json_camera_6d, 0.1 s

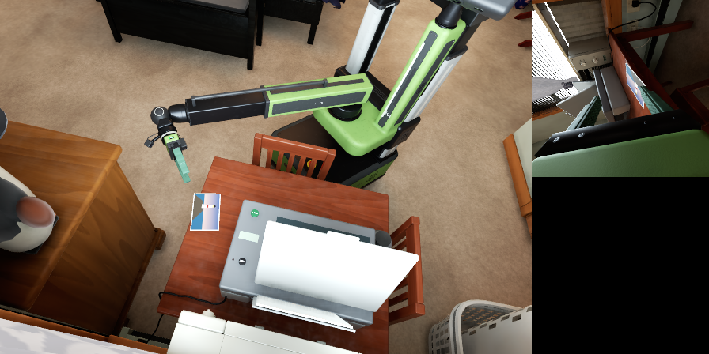R -290 -7 1130, 43 88 -22, -18 33 93, 84. Camera 1053, 8 -53 -85
{"arm": {"position": [-0.290, -0.007, 1.130], "rotation": [-0.885, 0.356, -0.301, -0.183, 0.328, 0.927], "gripper": 0.084}}

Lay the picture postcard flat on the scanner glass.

{"arm": {"position": [-0.292, 0.007, 1.153], "rotation": [-0.885, 0.356, -0.301, -0.182, 0.329, 0.926], "gripper": 0.084}}
